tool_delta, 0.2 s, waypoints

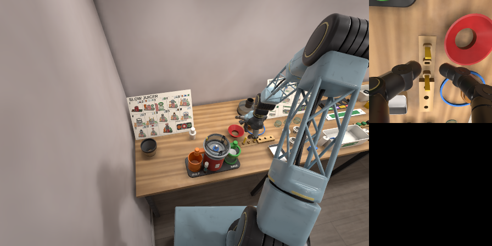R 403 855 648, -1 100 6, -20 -6 98, 26, tips 0 -26 176, 30 125 157, 0 23 178, -30 125 157. Base. Camera 984, 0 76 65, 100 0 0

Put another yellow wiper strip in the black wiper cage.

R500500504500500500501t500500500i500500500m500501500r500499500 B500500500
